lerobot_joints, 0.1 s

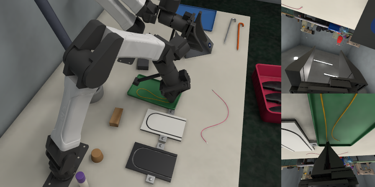R joints 61 27 95 41 113 46, 299 51 19, 47 5 -88, -19 98 -5, 1. L joints -6 -44 171 -25 79 3, 357 297 105, 98 -9 -20, 7 99 -9, 75. Camera 362 -515 708, -20 62 -76, 95 31 1
{"right_j1.pos": 60.7, "right_j2.pos": 27.3, "right_j3.pos": 94.8, "right_j4.pos": 40.5, "right_j5.pos": 112.7, "right_j6.pos": 45.6, "right_grip.pos": 1, "left_j1.pos": -6.3, "left_j2.pos": -44.4, "left_j3.pos": 170.8, "left_j4.pos": -24.8, "left_j5.pos": 78.7, "left_j6.pos": 2.9, "left_grip.pos": 100}

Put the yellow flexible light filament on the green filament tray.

{"right_j1.pos": 60.7, "right_j2.pos": 27.3, "right_j3.pos": 94.8, "right_j4.pos": 40.5, "right_j5.pos": 112.7, "right_j6.pos": 45.6, "right_grip.pos": 27, "left_j1.pos": -6.3, "left_j2.pos": -44.4, "left_j3.pos": 170.8, "left_j4.pos": -24.8, "left_j5.pos": 78.7, "left_j6.pos": 2.9, "left_grip.pos": 100}
